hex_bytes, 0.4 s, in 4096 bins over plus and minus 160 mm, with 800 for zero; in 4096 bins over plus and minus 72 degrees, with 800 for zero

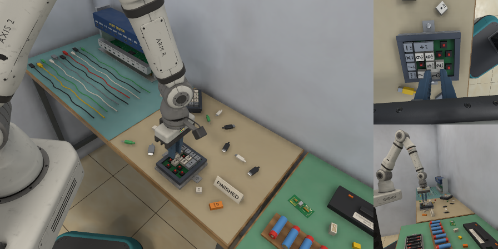R -11 592 499, 0 100 0, -65 0 -76, 16. Base. Camera 1479, 3 69 72, 100 -4 0

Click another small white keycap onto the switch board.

7A684A84480680682AE3D800800800
